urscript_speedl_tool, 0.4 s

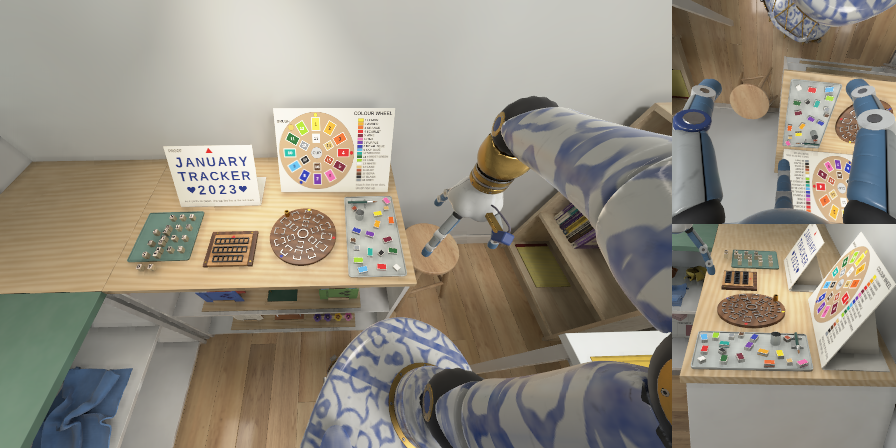R 251 451 294, 0 100 0, -92 0 39, 142, tips 0 -82 147, 71 41 147, -71 41 147. Base. Camera 745, 0 82 57, 100 0 0

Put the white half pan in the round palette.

speedl(in_tool([0.000, 0.001, 0.000, 0.00, 0.00, 0.00]), a=5)
rq_move(0)
set_thumb([0.000, 0.000, 0.000])
set_index([0.000, 0.000, 0.000])
set_middle([0.000, 0.000, 0.000])
set_base([0.041, 0.106, 0.000])
